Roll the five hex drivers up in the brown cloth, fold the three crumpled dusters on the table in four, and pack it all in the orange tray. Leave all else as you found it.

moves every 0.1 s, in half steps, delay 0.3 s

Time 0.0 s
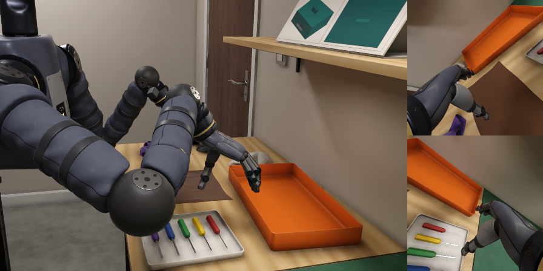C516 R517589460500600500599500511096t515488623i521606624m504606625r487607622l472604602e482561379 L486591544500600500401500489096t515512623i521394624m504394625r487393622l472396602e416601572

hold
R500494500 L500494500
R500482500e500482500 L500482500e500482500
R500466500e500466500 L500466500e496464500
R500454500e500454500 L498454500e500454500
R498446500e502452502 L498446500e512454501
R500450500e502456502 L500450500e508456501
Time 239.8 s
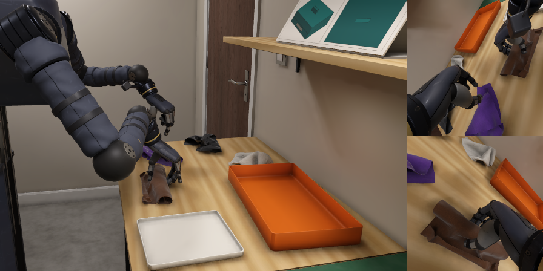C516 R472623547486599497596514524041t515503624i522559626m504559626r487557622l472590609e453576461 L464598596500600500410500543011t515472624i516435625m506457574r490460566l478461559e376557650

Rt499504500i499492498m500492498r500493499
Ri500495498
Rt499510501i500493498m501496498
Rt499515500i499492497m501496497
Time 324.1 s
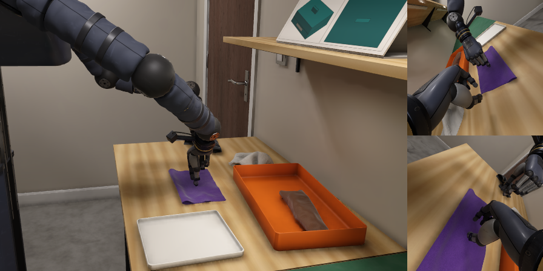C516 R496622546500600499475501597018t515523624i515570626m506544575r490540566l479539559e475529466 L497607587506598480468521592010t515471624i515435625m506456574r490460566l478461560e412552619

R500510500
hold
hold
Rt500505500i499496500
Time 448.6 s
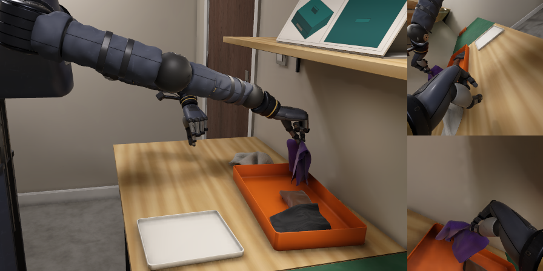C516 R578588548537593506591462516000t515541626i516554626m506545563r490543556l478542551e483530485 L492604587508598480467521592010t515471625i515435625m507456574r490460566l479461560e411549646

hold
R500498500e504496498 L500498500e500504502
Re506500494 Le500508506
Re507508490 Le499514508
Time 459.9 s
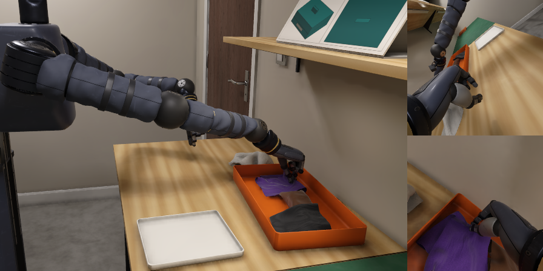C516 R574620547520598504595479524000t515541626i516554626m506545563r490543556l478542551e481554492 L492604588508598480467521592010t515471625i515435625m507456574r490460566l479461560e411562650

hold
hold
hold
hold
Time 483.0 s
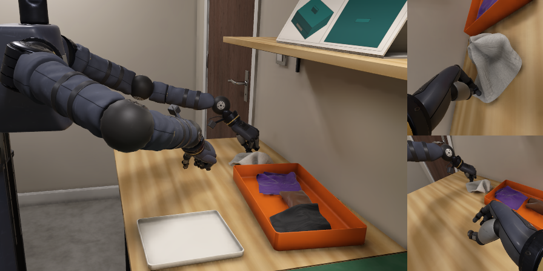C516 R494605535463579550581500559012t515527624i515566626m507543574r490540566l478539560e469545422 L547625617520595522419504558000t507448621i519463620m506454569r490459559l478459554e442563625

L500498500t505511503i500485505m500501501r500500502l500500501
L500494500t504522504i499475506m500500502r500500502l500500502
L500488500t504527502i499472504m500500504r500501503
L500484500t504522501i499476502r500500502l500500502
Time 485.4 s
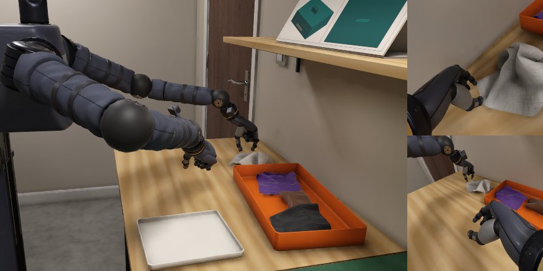C516 R494605535463579550581500559012t515527624i515566626m507543574r490540566l478539560e469545422 L544619620502600501402502481019t515477624i515429626m506456574r490459566l478461560e440563628

hold
L500502498
L500506498
L500510500498500502500
L502512500
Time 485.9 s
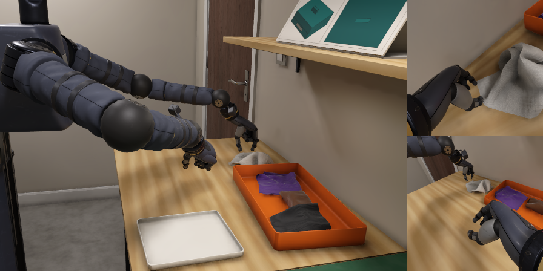C516 R494605535463579550581500559012t515527624i515566626m507543574r490540566l478539560e469545422 L544619620501600501402501479019t515477624i515429626m506456574r490459566l478461560e440563628

L502512498500500502500
L500514498
L500514500500500502500
L500514500
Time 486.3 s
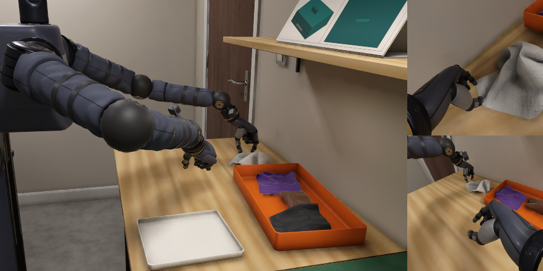C516 R494605535463579550581500559012t515527624i515566626m507543574r490540566l478539560e469545422 L544622619500600500402500479019t515477624i515429626m506456574r490459566l479461560e441563626

L500510498
L500508498
L500506500500500502500
hold
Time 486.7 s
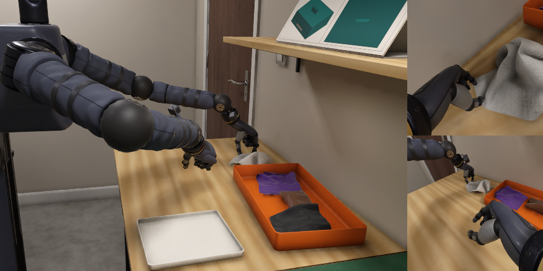C516 R494605535463579550581500559012t515527624i515566626m507543574r490540566l478539560e469545422 L544624619499600500402499479019t515477624i515429626m506456574r490459566l478461560e442564625

hold
L498508500i500499500
hold
L498510500
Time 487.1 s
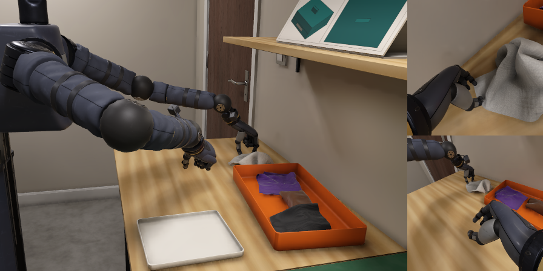C516 R494605535463579550581500559012t515527624i515566626m507543574r490540566l478539560e469545422 L544624619499600500402499479019t515477624i515430625m506456574r490459566l479461560e442564624

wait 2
Lt500497500i500503500
Lt500496500i500504500
Lt500496500
Lt500496500i500504500
Lt500496500i500505500
hold
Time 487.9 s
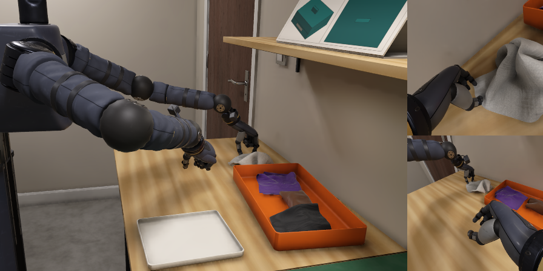C516 R494605535463579550581500559012t515527624i515566626m507543574r490540566l478539560e469545422 L545624619499600500402499479016t515474624i515431625m506456574r490459566l479461560e442564624

Lt500497500i501505500
Lt500496499i501506499
Lt502485496i503516495m500500498r500500498l500500498
Lt502476491i504525490m500500497r500500497l501500497
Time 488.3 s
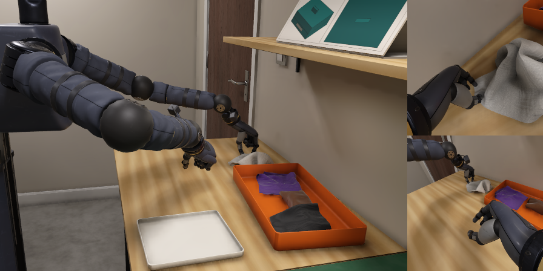C516 R494605535463579550581500559012t515527624i515566626m507543574r490540566l478539560e469545422 L545624619500600500402499479010t515470624i515434626m506456574r490459566l479461560e442564624

Lt503477490i504522490m500500497
L498504502t502482492i503516493m500500497r500500497l501499497
Lt502484494i502514495m500500497r500500497
Lt502487495i502512496m500500497l500500498
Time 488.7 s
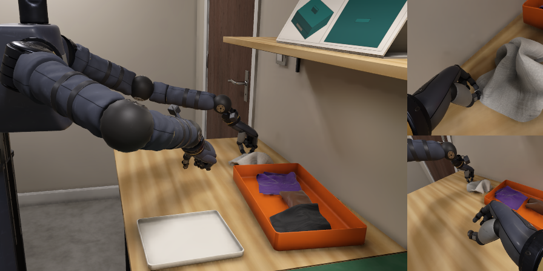C516 R494605535463579550581500559012t515527624i515566626m507543574r490540566l478539560e469545422 L544625619499600499402499479000t515461622i517446622m506456572r490460564l479461557e442564624

Lt501490497i501508497m500500497r500500497l500500498
Lt501493499i501505499m500500497l500500498
Lm500500497r500499497l500499498
Lt502487496i502511496m500500497l500499498
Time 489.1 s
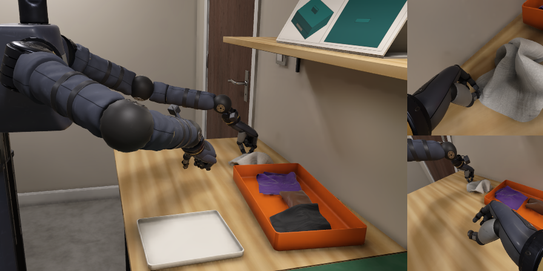C516 R494605535463579550581500559012t515527624i515566626m507543574r490540566l478539560e469545422 L544625619499600499402499480000t515461622i517447623m506456568r490460561l479460555e442564624

Lt502485494i502514494
Lt502484494m500499498r499499499l500499499
Lr499499499l500499499
hold
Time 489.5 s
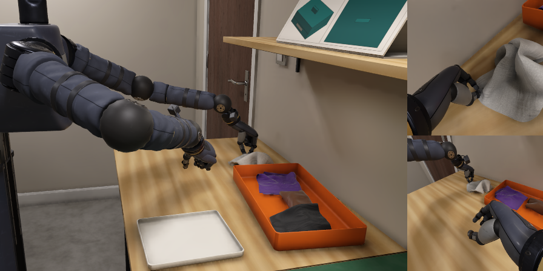C516 R494605535463579550581500559012t515527624i515566626m507543574r490540566l478539560e469545422 L544625619499600499402499480000t515460623i517446624m507456564r491459557l479459552e442564624

Lr500499499
hold
L498504502r500499499
L498500502
L498494502e497492510
L498488500e497490510
L498484498
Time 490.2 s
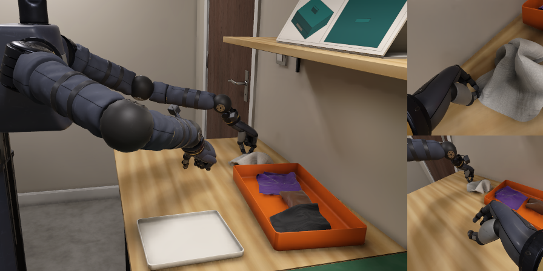C516 R494605535463579550581500559012t515527624i515566626m507543574r490540566l478539560e469545422 L544625619499600499402498479000t515460623i517446624m507455563r490457556l478458551e442564624

L496482498
L496482498
L498482498
L498484498
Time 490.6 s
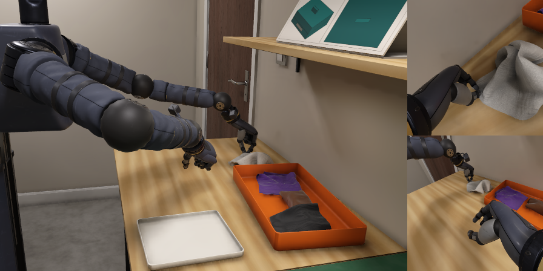C516 R494605535463579550581500559012t515527624i515566626m507543574r490540566l478539560e469545422 L544622619498600500402498479000t515460623i517446624m507455563r490457556l478458551e442562626

L498484496
L498486498
L498490498
hold
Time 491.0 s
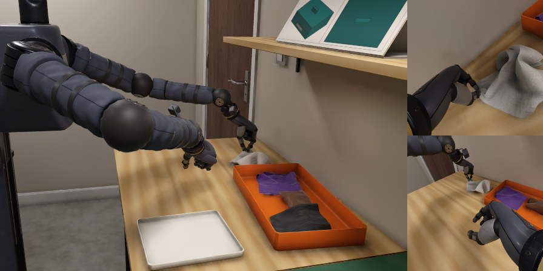C516 R494605535463579550581500559012t515527624i515566626m507543574r490540566l478539560e469545422 L543618618498600499402498479000t515460623i517446624m507455563r490457556l478458551e441561628

hold
hold
R500496500 L500496500
R500484500e500484500 L500484500e500482502
R500468500e500468500 L500468500e500466502
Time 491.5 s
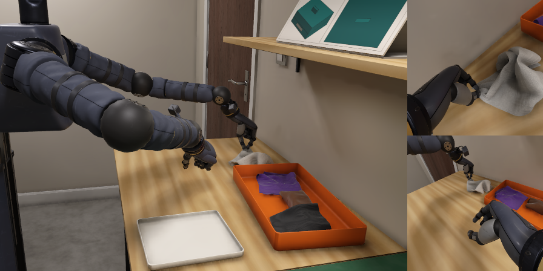C516 R494605535463579550581500559012t515527624i515566626m507543574r490540566l478539560e469545422 L543617618498600499402498479000t515460623i517446624m507455563r490457556l478458551e441561628

R498456500e500458500 L500454500e500458502
R498452500e498458498 L498450500e500458502
R500454500e498458498 L500452500e500458502
R500458500e500460500 L500458500e500460500
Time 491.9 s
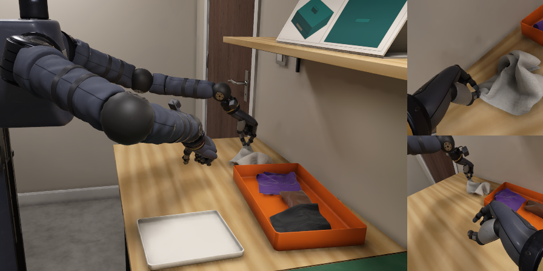C516 R494599535463579550581500559012t515527624i515566626m507543574r490540566l478539560e469540422 L543611618498600500402498479000t515460623i517446624m507455563r490457556l478458551e441555628

R500462500e500460500 L500464500e500462500
R500464500e500462500 L500464500e500462500
R498464500e500464500 L500464500e500464500
R498464500e500464500 L500464500e500466500
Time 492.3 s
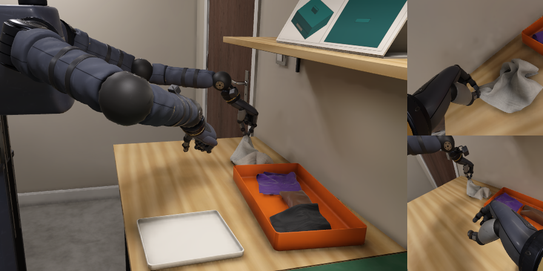C516 R494590535463579550581500559012t515527624i515566626m507543574r490540566l478539560e469531422 L543601618498600499402498479000t515460623i517446624m507455563r490457556l478458551e441546629

R500466500e500466500 L500466500e498466500
R500472500e500468502 L500472500e498468498
R500486500e500478502 L500486500e498476496
hold
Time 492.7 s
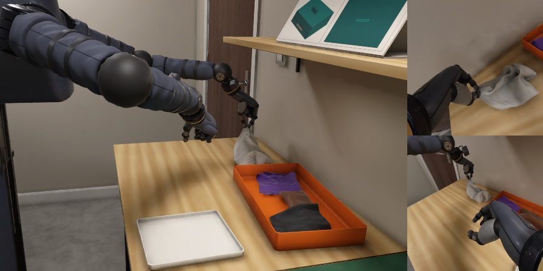C516 R494582535463579550581500559012t515527624i515566626m507543574r490540566l478539560e469523422 L543594618498600499402498479000t515460623i517446624m507455563r490457556l478458551e441539629

hold
hold
hold
L496494500
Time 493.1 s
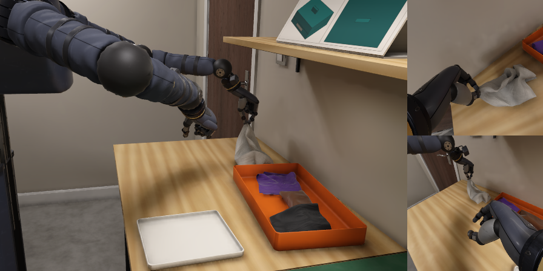C516 R494581535463579550581501559012t515527624i515566626m507543574r490540566l478539560e469521423 L543592618498600499402498479000t515460623i517446624m507455563r490457556l478458551e441536628

L492492499
L486488497500502498500
L480484495
L472478492500502498500
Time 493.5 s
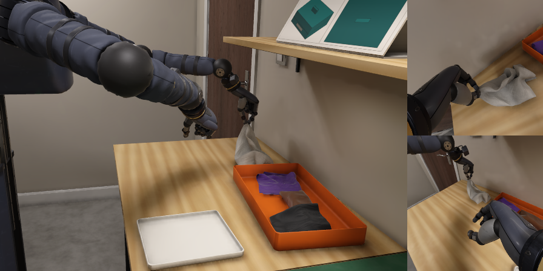C516 R494580535463579550581500559012t515527624i515566626m507543574r490540566l478539560e469520422 L542591618498600500402498479000t515460623i517446624m507455563r490457556l478458551e440536629

L466474492500504498500
L461468491500504498500i503515494
L459464489500504498500
L457464489500504498500
